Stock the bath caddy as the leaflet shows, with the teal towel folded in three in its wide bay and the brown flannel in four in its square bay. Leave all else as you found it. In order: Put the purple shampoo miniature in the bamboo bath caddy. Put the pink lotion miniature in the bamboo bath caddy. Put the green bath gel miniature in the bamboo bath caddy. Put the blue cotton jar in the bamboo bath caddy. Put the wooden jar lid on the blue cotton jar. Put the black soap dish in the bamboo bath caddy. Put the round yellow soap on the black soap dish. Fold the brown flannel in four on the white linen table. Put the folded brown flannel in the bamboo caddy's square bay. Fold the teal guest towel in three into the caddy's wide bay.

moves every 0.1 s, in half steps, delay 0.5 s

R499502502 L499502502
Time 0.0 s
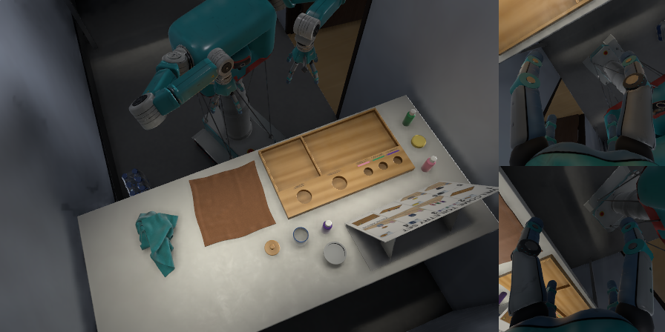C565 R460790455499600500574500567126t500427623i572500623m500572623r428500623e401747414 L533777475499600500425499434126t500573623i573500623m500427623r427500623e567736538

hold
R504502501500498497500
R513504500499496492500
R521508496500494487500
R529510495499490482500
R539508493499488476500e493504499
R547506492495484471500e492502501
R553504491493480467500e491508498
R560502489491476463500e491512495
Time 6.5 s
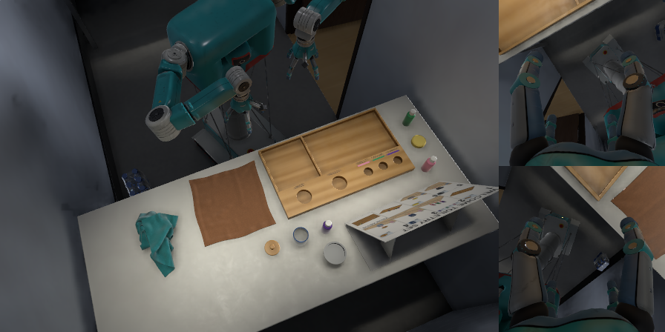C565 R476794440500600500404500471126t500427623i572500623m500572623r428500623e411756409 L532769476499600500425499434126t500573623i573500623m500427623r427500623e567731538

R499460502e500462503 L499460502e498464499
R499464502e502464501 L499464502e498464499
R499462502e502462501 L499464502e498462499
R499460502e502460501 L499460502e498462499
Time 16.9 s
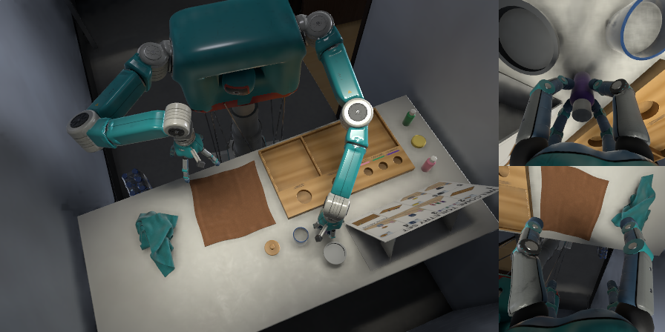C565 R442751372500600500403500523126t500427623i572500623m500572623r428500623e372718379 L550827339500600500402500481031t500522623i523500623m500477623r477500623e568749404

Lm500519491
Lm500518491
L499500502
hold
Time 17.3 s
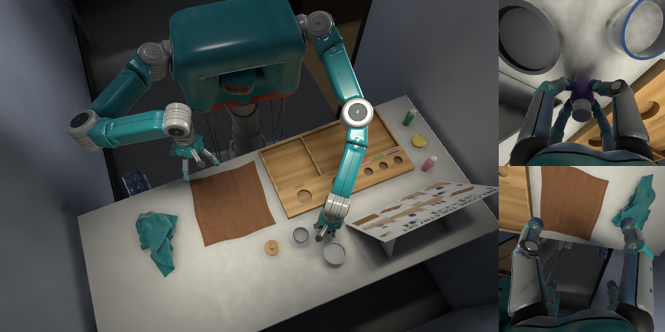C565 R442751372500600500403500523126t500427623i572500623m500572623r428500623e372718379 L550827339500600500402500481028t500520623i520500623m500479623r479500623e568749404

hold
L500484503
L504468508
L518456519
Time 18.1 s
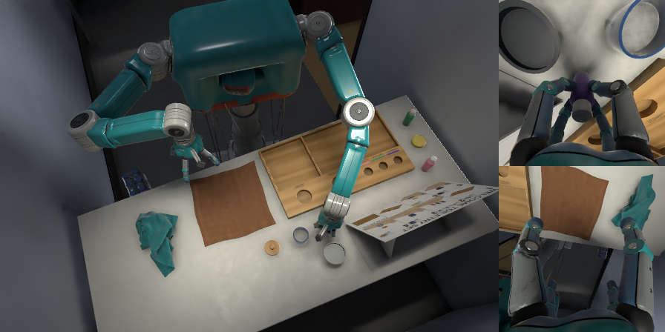C565 R442751372500600500403500523126t500427623i572500623m500572623r428500623e372718379 L550824340500600500402500481027t500520623i520500623m500480623r479500623e571747405

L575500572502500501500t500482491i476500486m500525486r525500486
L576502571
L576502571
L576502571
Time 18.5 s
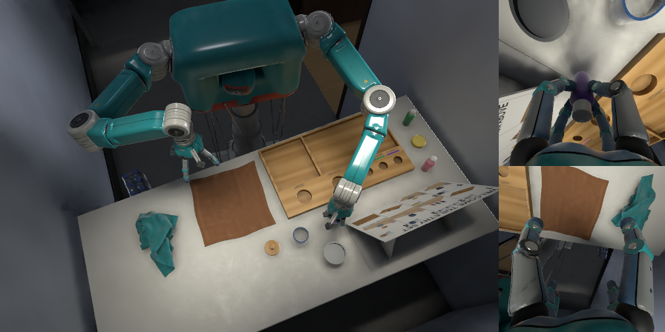C565 R442751372500600500403500523126t500427623i572500623m500572623r428500623e372718379 L559816348500600500402500481027t500520623i520500623m500480623r479500623e583741410

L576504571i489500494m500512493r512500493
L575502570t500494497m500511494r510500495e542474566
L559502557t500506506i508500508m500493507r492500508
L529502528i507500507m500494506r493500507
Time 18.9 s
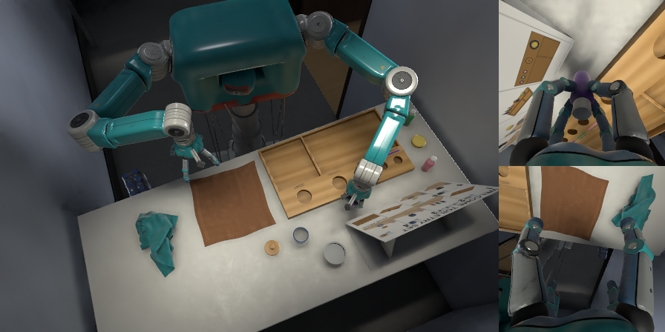C565 R442751372500600500403500523126t500427623i572500623m500572623r428500623e372718379 L576815363500600500402500481018t500516621i515500620m500484621r484500621e601737424

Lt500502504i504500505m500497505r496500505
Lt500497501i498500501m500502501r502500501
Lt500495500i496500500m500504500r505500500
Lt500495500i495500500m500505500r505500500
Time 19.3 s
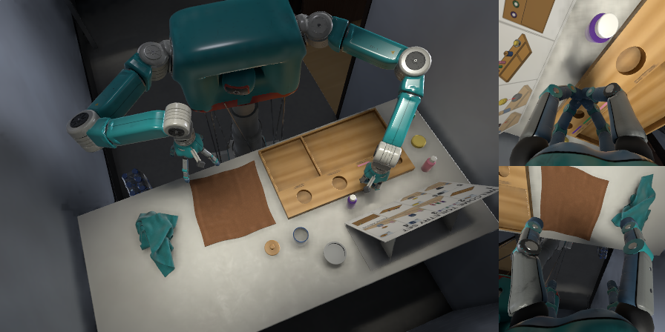C565 R442751372500600500403500523126t500427623i572500623m500572623r428500623e372718379 L593815378500600500402500481001t500508618i506500617m500493617r494500617e612733439

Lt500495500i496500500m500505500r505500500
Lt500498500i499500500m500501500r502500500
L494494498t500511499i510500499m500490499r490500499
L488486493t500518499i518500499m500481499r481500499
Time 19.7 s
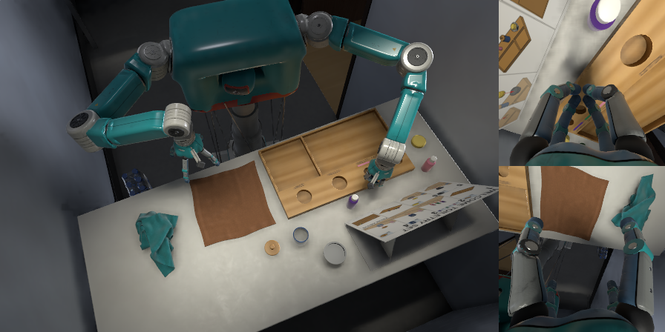C565 R442751372500600500403500523126t500427623i572500623m500572623r428500623e372718379 L595816379500600500402500481006t500509623i510500623m500490623r490500623e614732442

L470482476t500521499i522500500m500478500r477500499
L450482457t500515500r483500500
L435488443
L430494440m500496500
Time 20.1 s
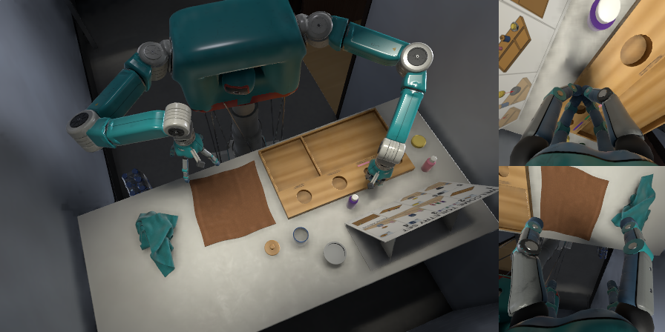C565 R442751372500600500403500523126t500427623i572500623m500572623r428500623e372718379 L594815379500600500402500481006t500510624i510500623m500490623r490500624e614731442

L440498450
L459500465
L478502483
L492502497
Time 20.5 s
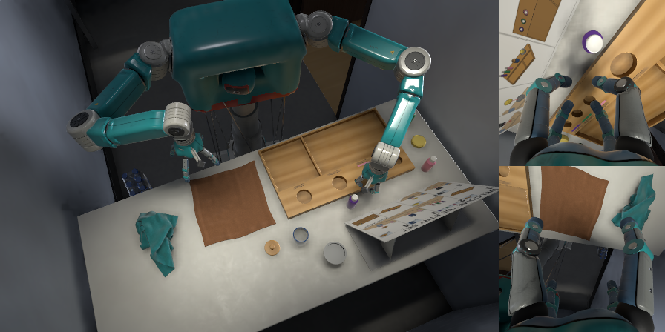C565 R442751372500600500403500523126t500427623i572500623m500572623r428500623e372718379 L585811371500600500402500481048t500531623i530500623m500470623r469500623e609732434

hold
hold
hold
hold
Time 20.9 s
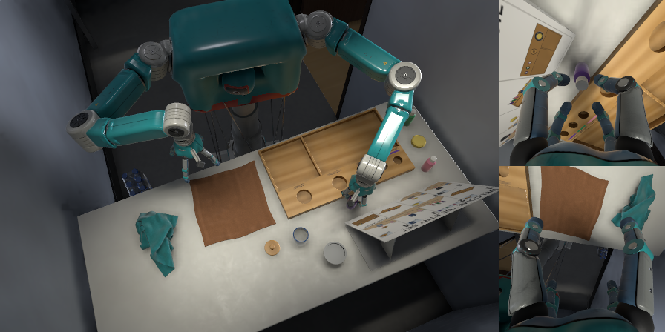C565 R442751372500600500403500523126t500427623i572500623m500572623r428500623e372718379 L575811362500600500402500481050t500532623i532500623m500468623r468500623e603734426

hold
L500502503
hold
hold
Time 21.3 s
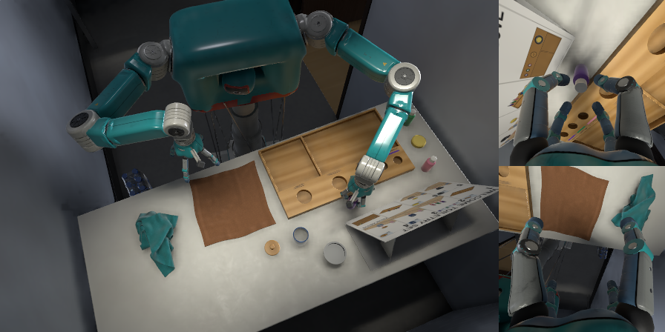C565 R442751372500600500403500523126t500427623i572500623m500572623r428500623e372718379 L575811362500600500402500481050t500532623i532500623m500468623r468500623e602734425

L502520504
L505540504
L505558504
L503566502
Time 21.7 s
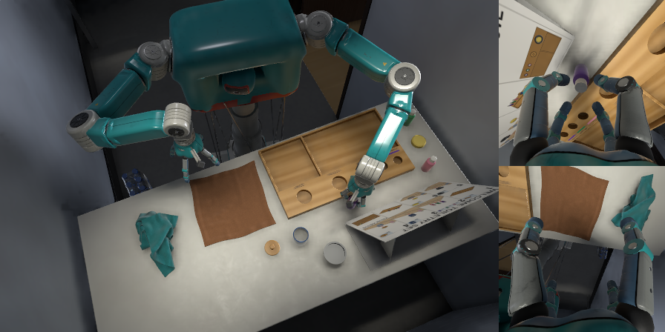C565 R442751372500600500403500523126t500427623i572500623m500572623r428500623e372718379 L575811362500600500402500481050t500532623i532500623m500468623r468500623e602734425

L502554501
L499530502
L500512500
hold
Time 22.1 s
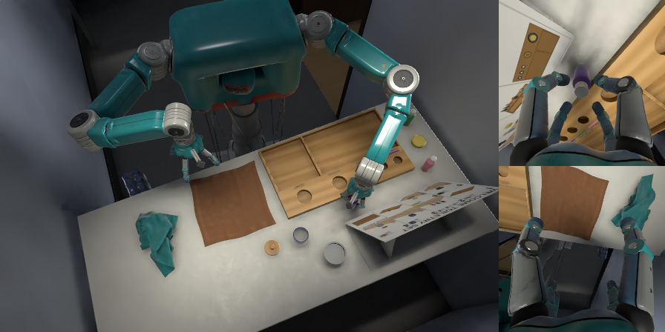C565 R442751372500600500403500523126t500427623i572500623m500572623r428500623e372718379 L575817362500600500402500481050t500532623i532500623m500468623r468500623e602737425

hold
hold
Lt500494500i494500500m500506500r505500500
hold
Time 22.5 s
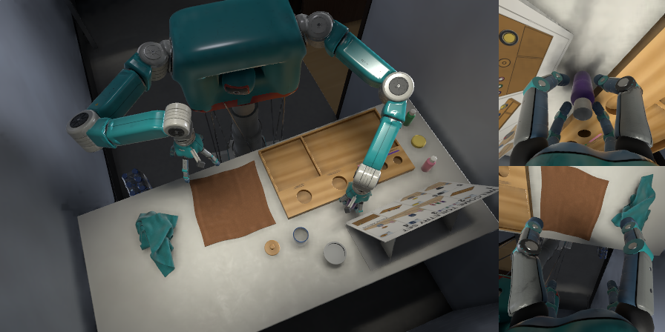C565 R442751372500600500403500523126t500427623i572500623m500572623r428500623e372718379 L576827363500600500402500481050t500532623i532500623m500468623r468500623e600743424

Lt500494500i494500500m500506500r505500500
Lt500494500i494500500m500506500r505500500
Lt500494500i494500500m500506500r505500500
Lt500494500i494500500m500506500r505500500
Lt500494500i494500500m500506500r505500500
Lt500500499i494500500m500501500r503500500
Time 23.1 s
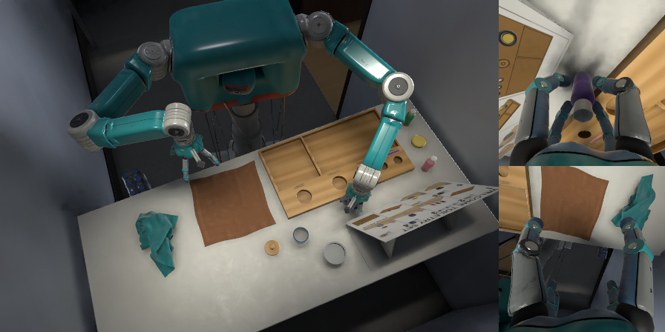C565 R442751372500600500403500523126t500427623i572500623m500572623r428500623e372718379 L576827363500600500402500481042t500527623i528500623m500472623r471500623e600743424

Lt500497498i497500499m500504498r503500499
Lt500490495i488500494m500514493r512500494
Lt500483492i479500488m500523488r522500489
Lt500480489i474500484m500528484r527500485
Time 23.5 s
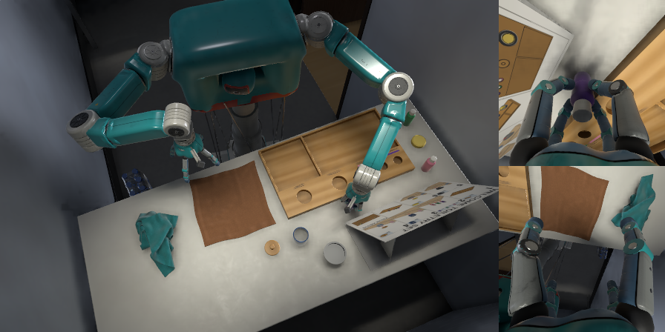C565 R442751372500600500403500523126t500427623i572500623m500572623r428500623e372718379 L576827363500600500402500481030t500521624i522500624m500477624r476500623e600743424

Lt500480490i475500485r526500486
Lm500527485
hold
Lt500481490
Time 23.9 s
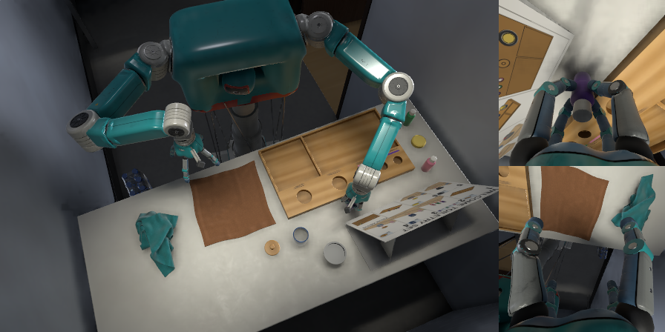C565 R442751372500600500403500523126t500427623i572500623m500572623r428500623e372718379 L576827363500600500402500481028t500520623i519500623m500479623r478500623e600743424

hold
L500492503
L502478504
L510464513
L524456527
L545460543
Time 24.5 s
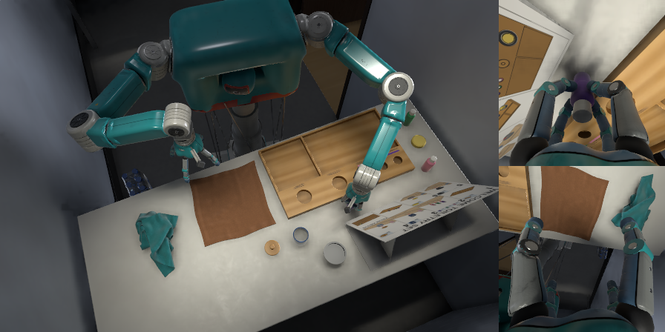C565 R442751372500600500403500523126t500427623i572500623m500572623r428500623e372718379 L576827363500600500402500481026t500519623i518500623m500479623r478500623e600743424

L564474558
L572490567
L573498568
L575500570
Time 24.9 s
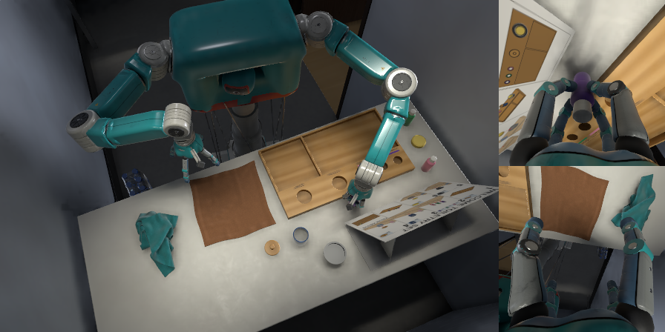C565 R442751372500600500403500523126t500427623i572500623m500572623r428500623e372718379 L577821364500600500402500481026t500519623i518500623m500479623r478500623e602740425

L575500570e529472566
L573500568e524468563
L573502568e520478565
L573502568e516482564
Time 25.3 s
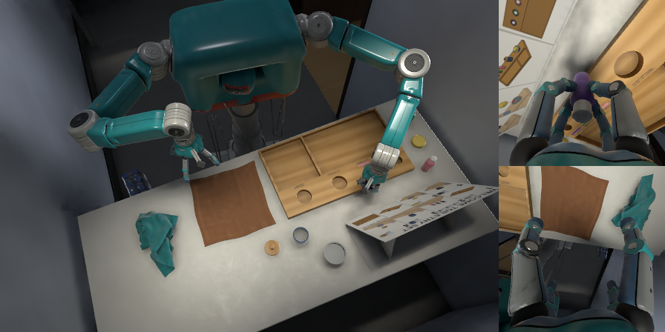C565 R442751372500600500403500523126t500427623i572500623m500572623r428500623e372718379 L592816377500600500402500481026t500519623i518500623m500479623r478500623e611734438

L572502567e511478557
L560502556e506478543
L543500539
L525500523
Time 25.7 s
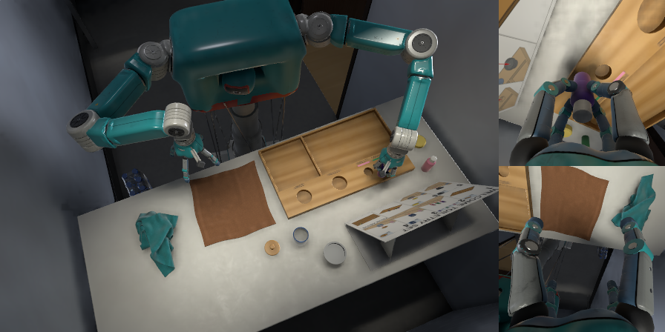C565 R442751372500600500403500523126t500427623i572500623m500572623r428500623e372718379 L610815394501600500402501481026t500519623i518500623m500479623r478500623e619727457

hold
hold
hold
hold
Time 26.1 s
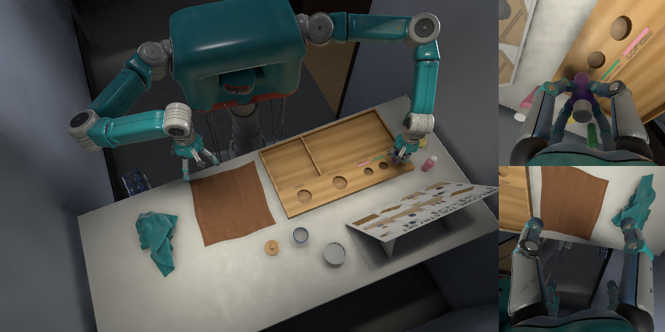C565 R442751372500600500403500523126t500427623i572500623m500572623r428500623e372718379 L622815405501600500402501482026t500519623i518500623m500479623r478500623e621724465

L500502503
L503504502
L506508502
L506510502
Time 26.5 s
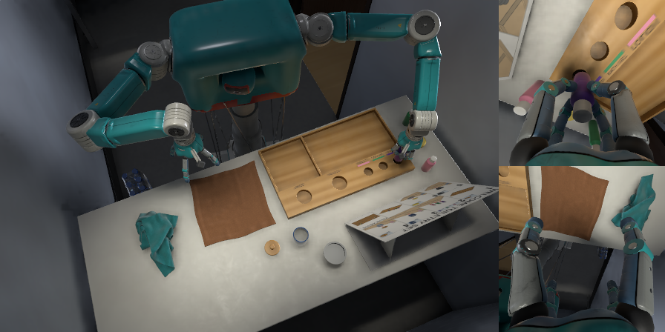C565 R442751372500600500403500523126t500427623i572500623m500572623r428500623e372718379 L625815407501600500402501482026t500519623i518500623m500479623r478500623e621723467

L506510502
L503510502
L502512501
L502512501
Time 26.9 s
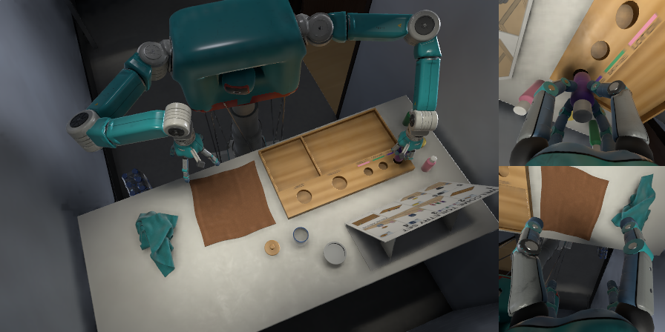C565 R442751372500600500403500523126t500427623i572500623m500572623r428500623e372718379 L625816407501600500402501482026t500519623i518500623m500479623r478500623e621723467

L500512500
L499510502
L499510502
L499512502
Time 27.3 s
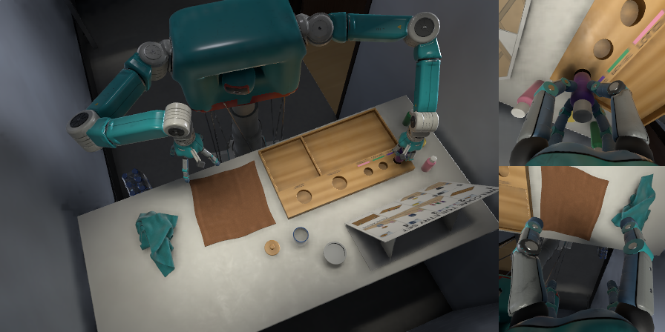C565 R442751372500600500403500523126t500427623i572500623m500572623r428500623e372718379 L626818407501600500402501481026t500519623i518500623m500479623r478500623e621724467

L502512501
L502512501
L499512502
L499512502i475500485m499527486
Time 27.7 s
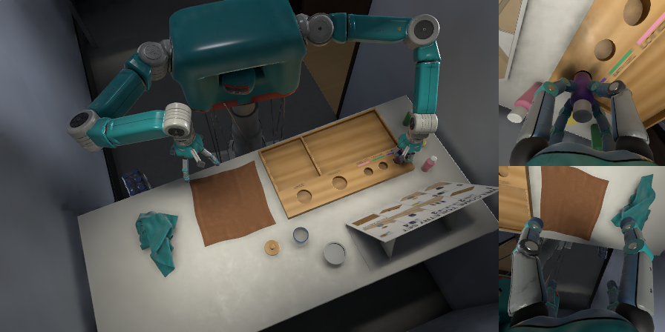C565 R442751372500600500403500523126t500427623i572500623m500572623r428500623e372718379 L626820407501600500402501482026t500519623i518500623m500479623r478500623e621725466

L500512500m499527486
L500512500m499527486
L500510500m499527485
L499500502m499527485
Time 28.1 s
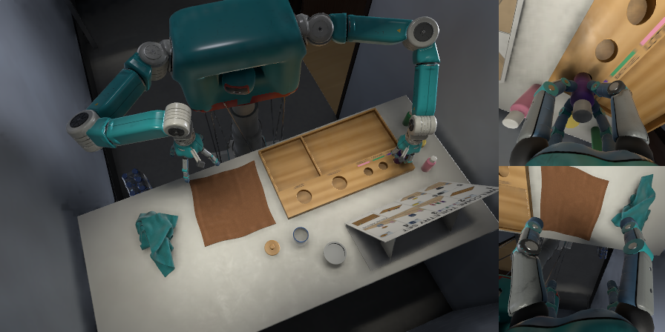C565 R442751372500600500403500523126t500427623i572500623m500572623r428500623e372718379 L626823407500600500402501482026t500519623i518500623m500479623r478500623e621727465

Lm499527485
Lm499527485
Lm499527485
Lt500481491m499527485
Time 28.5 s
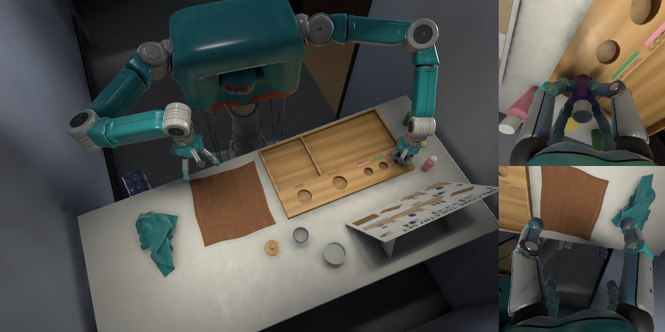C565 R442751372500600500403500523126t500427623i572500623m500572623r428500623e372718379 L626824407501600500402501481026t500519623i518500623m500479623r478500623e621728464

L502502501m499527485
Lt500488495i483500492m499518492r518500492
Lt500497499i496500499m500505499r504500499
Lt500501500i501500500m500499500r499500500
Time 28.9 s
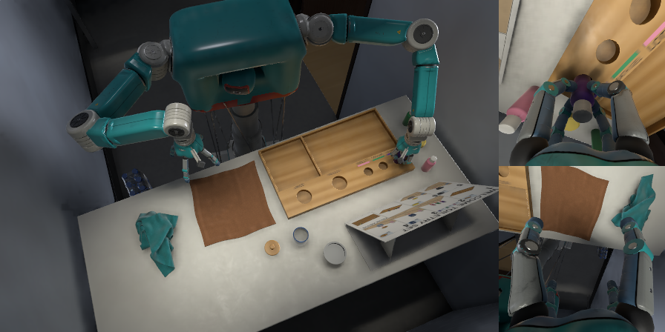C565 R442751372500600500403500523126t500427623i572500623m500572623r428500623e372718379 L626824407501600500402501481026t500519623i518500623m500479623r478500623e621728465

Lt500502500i502500500m500498500r498500500
Lt500503499i503500499m500497499r497500499
Lt500505499i506500499m500495499r495500499
Lt500508500i509500500m500493500r492500500
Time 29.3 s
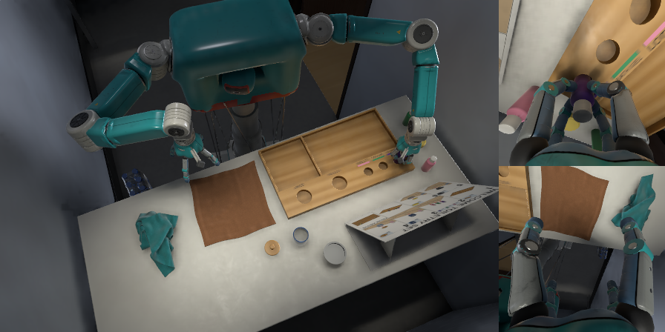C565 R442751372500600500403500523126t500427623i572500623m500572623r428500623e372718379 L626824407501600500402501482028t500520624i519500623m500479624r478500623e621728465

Lt500506500r496500500
Lm500497500
hold
hold
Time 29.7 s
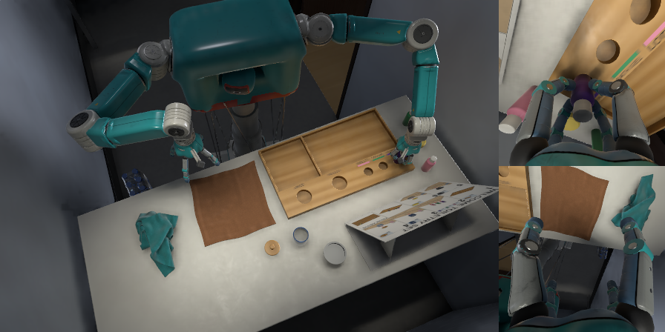C565 R442751372500600500403500523126t500427623i572500623m500572623r428500623e372718379 L627824407501600500402501482035t500524623i522500623m500476623r474500623e621728465

hold
L499486502t500503500i503500500m500497500r498500500
L500468503
L504444501499500502500t500502500i502500500m500498500
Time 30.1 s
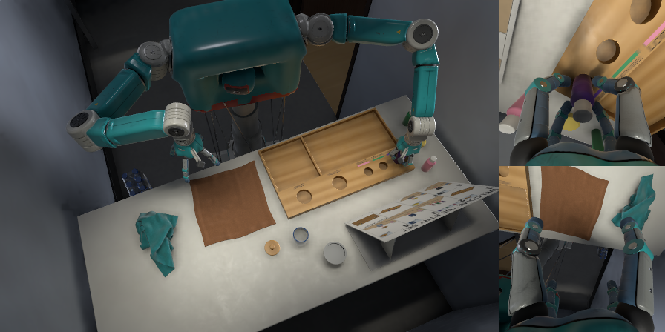C565 R442751372500600500403500523126t500427623i572500623m500572623r428500623e372718379 L627824407501600500402501481046t500529623i529500623m500471623r470500623e621728465

L511430499
L533432493
L554446487
L573466482
